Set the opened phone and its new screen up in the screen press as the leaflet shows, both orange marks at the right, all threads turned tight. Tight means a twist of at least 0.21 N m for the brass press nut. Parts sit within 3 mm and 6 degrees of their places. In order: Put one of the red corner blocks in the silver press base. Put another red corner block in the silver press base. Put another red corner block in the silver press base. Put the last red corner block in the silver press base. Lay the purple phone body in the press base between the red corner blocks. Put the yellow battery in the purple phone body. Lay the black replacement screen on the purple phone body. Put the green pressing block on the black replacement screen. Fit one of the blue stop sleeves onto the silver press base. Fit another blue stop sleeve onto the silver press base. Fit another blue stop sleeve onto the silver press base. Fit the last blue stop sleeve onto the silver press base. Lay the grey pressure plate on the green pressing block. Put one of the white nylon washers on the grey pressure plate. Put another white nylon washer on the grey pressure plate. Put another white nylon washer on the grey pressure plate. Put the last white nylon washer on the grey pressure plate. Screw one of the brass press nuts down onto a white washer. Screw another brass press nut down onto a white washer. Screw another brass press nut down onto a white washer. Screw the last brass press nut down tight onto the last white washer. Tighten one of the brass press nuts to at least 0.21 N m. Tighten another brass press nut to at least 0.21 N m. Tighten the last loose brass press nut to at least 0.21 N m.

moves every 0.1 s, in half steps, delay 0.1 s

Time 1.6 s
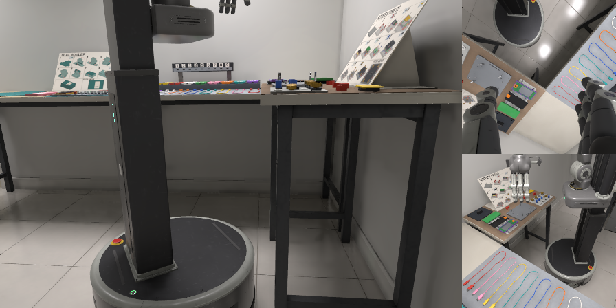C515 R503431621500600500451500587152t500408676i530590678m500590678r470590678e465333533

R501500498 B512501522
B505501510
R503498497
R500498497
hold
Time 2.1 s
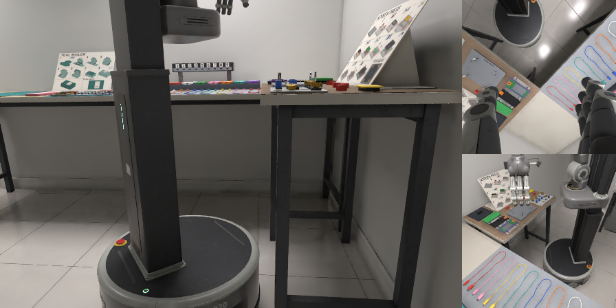C515 R500431626500600500446500584152t500408676i530590678m500590678r470590678e468333538

hold
hold
hold
B500500500 E493500
E471500
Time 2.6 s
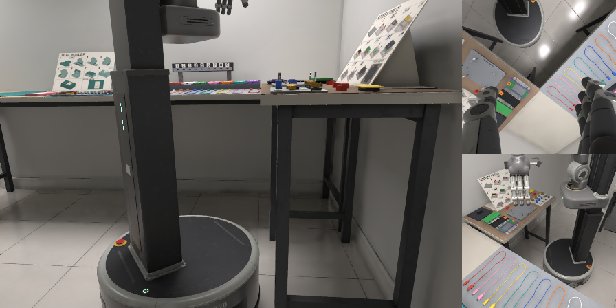C515 R500431627500600500446500584152t500408676i530590678m500590678r470590678e468333538

E439500
E409500
E391500
E391500
E409500
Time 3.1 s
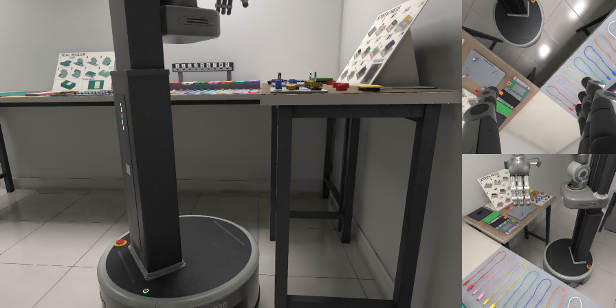C515 R500431627500600500446500584152t500408676i530590678m500590678r470590678e468333538

E442500
hold
hold
hold
hold
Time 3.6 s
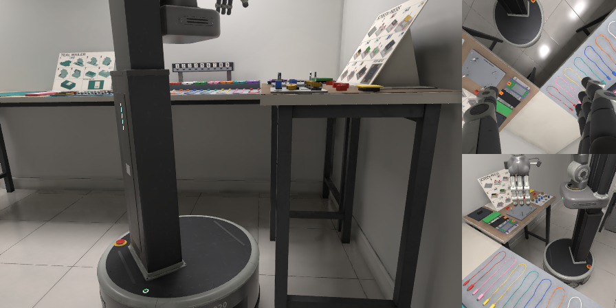C515 R500431627500600500446500584152t500408676i530590678m500590678r470590678e468333538

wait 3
Ri500505498r500505498
Ri500516492r500516492
Ri500522488r500522488
Ri500522486r500522486
Ri500516489r500516489
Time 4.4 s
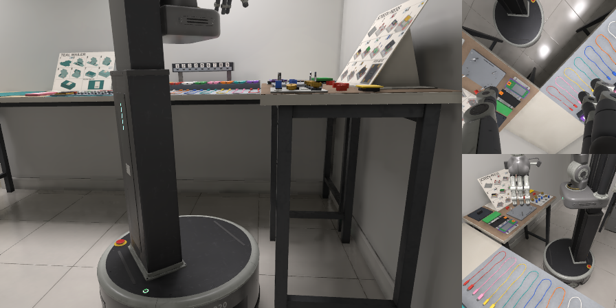C515 R500431627500600500446500584152t500408676i530608669m500590678r470608669e468333538

Ri500512491r500512491
Ri500508494r500508494
Ri500505496r500505496
Rt500503500m500497500
R504504496500506500500t500512500m500489500
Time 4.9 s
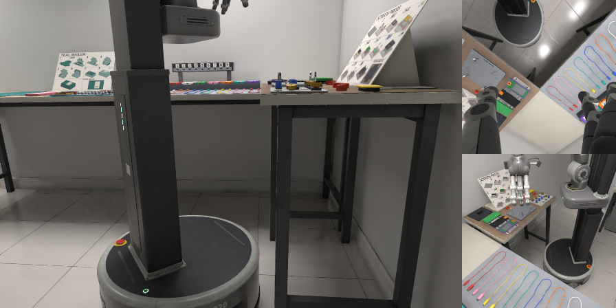C515 R500431627500600500446500584152t500407676i530624658m500590678r470624658e468333538

R510508493500514500500i500501499m500489500r500501499
R521512489500524500500t500510499m500489499
R527518483500534500500t500508499m500490499
R535524478500546500500t500507500m500489500
R541528474500556500500t500507500m500488500
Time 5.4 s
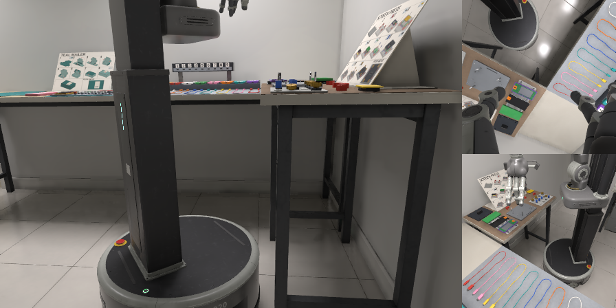C515 R505435624500600500466500594126t500423676i530625657m500572678r470625657e469333538

R545532474500558500500t500507500m500488500
R545532474500558500500t500507500m500488500
R546532472500560500500t500508500m500488500
R546534470500560498500t500508499m500488500
R546532472500560498500t500509500m500488500
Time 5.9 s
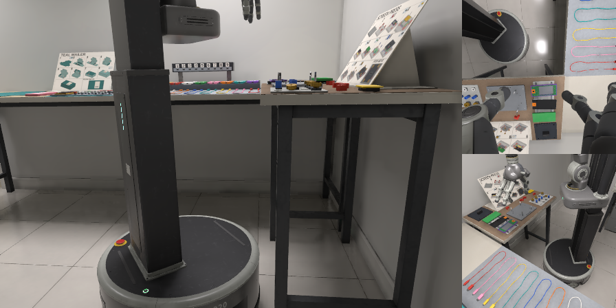C515 R518444616499600500524501597098t500433676i530625657m500554678r470625657e472334539

R546532472500560500500t500509500m500488500
R546532472502560500500t500510500m500488500
R546532472500560498500t500510500m500488500
R546532472500558498500t500510500m500488500
R545532474500558500500t500511500m500488500
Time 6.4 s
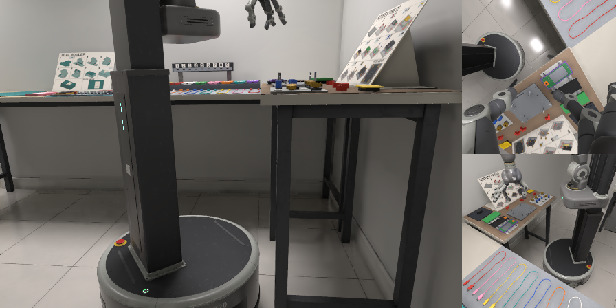C515 R531453608500600500574500567067t500446676i530625657m500536678r470625657e477335541

R546532472500560500500t500512500m500488500
R548532473500560498500t500512500m500495500
R546532472500560498500t500512500m500495500
R546532472500560500500t500512500m500497500
R546532472500558500500t500513500
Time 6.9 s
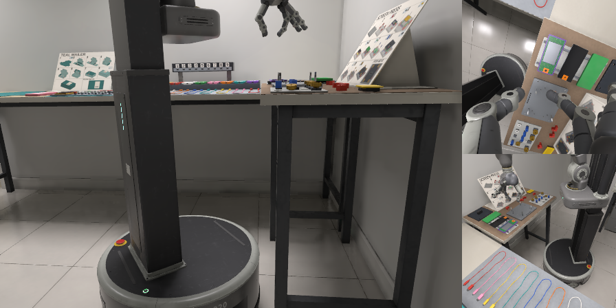C515 R544462601500600500599500515039t500462676i530625657m500524678r470625657e484337544

R546532472500558498500t500513500
R546532472500560498500t500504499i500499501m500492498r500499501
R546532472500560498500t500503500i500500501m500499500r500500501
R545532474500560498500t500505499i500499501m500495499r500499501
R545532474502560500500t500503500i500500499m500503501r500500499
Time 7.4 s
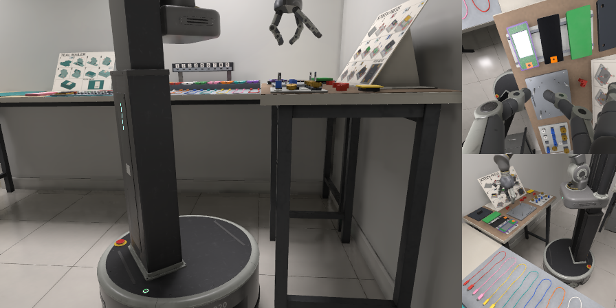C515 R557471593500600500591500458022t500473676i530625657m500519677r470625657e492341549

R546532472502560500500t500502500
R546532470500560498500i500504496r500504496
R546532472500560498500i500503497m500502500r500503497
R545532474500558500500i500503497r500503497
R546532472500558500500i500503497r500503497
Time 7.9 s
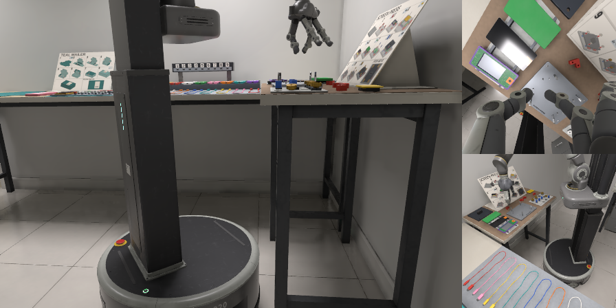C515 R569481586499600500552501414022t500476676i530621661m500521678r470621661e500347554

R548532473500560498500i500503497r500503497
R546532472500560498500i500503497r500503497
R546532472500560498500
R546532472500560498500i500503497r500503497
R546532472500558500500i500503497r500503497
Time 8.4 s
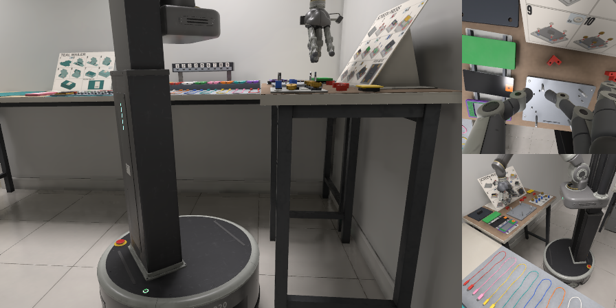C515 R582490578500600500495500400022t500476676i530618663m500521678r470618663e509355560

R543532474500556500500i500503497r500503497
R541532476500554498500i500504496r500505496
R535532480500546498500i500506495
R529530482500538500500i500506495r500506495
R519526489500522500500r500505496
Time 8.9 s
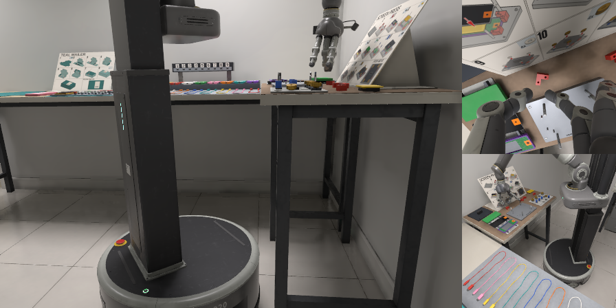C515 R594499572500600501448500415022t500476676i530617664m500522678r470620661e518365565

R506520496500508498500i500505496r500504496
R498510500i500505496
R498504500i500505496
Ri500504496
hold
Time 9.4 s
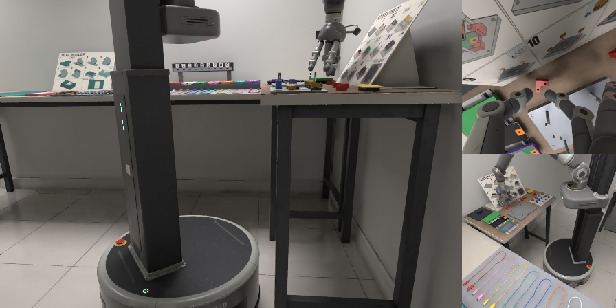C515 R595503571500600500442500419022t500476676i530622659m500522678r470624657e521368566

Ri500503497
Ri500503497
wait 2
R494508504498498500500i500503497
R490516507498496502500
R491524510500496502500
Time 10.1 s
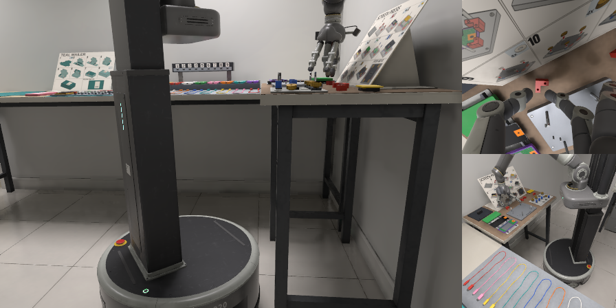C515 R594504571500600500443500418022t500476676i530620661m500522678r470624657e521368567

R496528506500496500500i500503497
R498528502
R498522500i500503497
R500512500i500506494
hold
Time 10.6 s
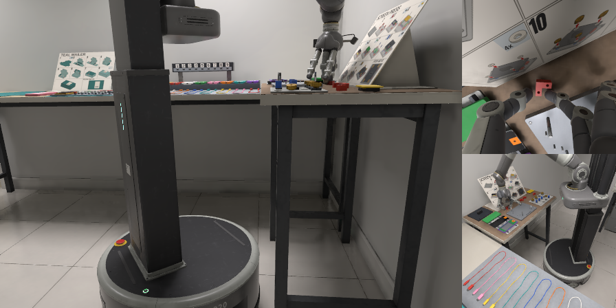C515 R593511572500600499444499417022t500476676i530618663m500522678r470624657e523372568

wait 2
Rt500505500m500495500
hold
Rt500505500
Rt500505500m500495500
Rt500505500m500495500
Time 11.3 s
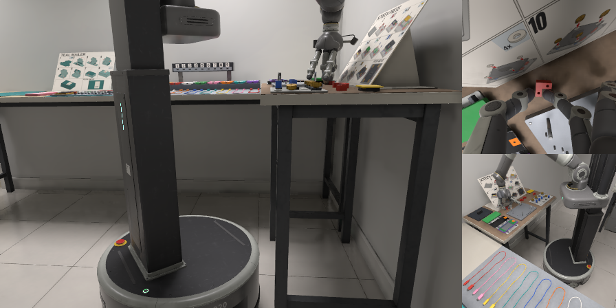C515 R593511572500600500444499417014t500480676i530619662m500517678r470624657e523372568

Rt500505500m500495500
Rt500501499m500498499
Rt500504498i500504497m500493497r500497503
Rt500506497i500499501m500489495r500493506
Rt500507497i500495504m500489495r500493506
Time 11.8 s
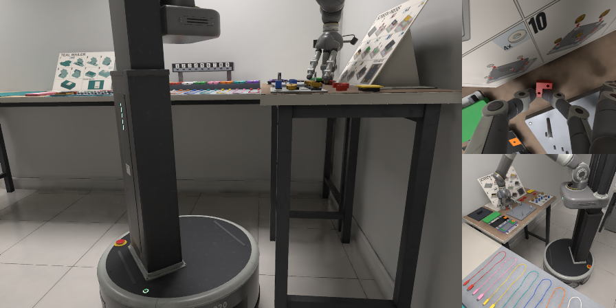C515 R593511572500600500444499417008t500483676i530620661m500514678r470623658e523372568

R498490500t500507497i500491507m500488495r500492506
R500472500i500492506r500492506
R498448498500496500500i500494504m500489496r500492506e481468485
R494426496500488500500i500495503r500492505e471454476
R487426489500466500500i500495503r500492505
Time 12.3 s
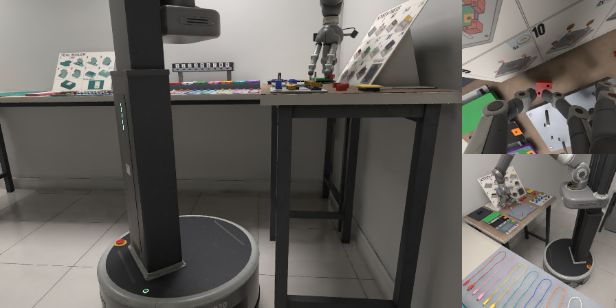C515 R593502572500600500447500415007t500484675i530610669m500514678r470611668e521368567

R473446483500436502500i500494504r500492505
R467470476498416502500i500494504r500492505
R463488474498406500500
R461498474500404500500i500499500r500496502
R461500472500404502500
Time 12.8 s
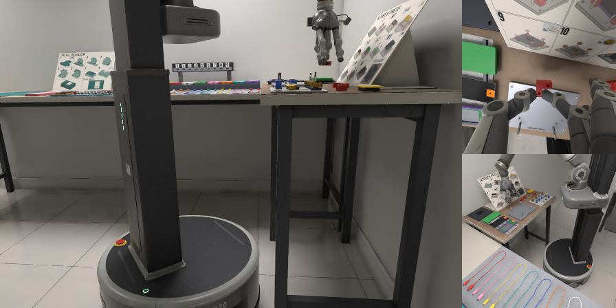C515 R585492566501600499515499401007t500484675i530602674m500514678r470600674e514356556

R461500472500404502500
R461500474500404502500i500497501r500498500
R461500474500404502500
R461500472500404502500i500495502r500497501
R461500472500404500500i500495502
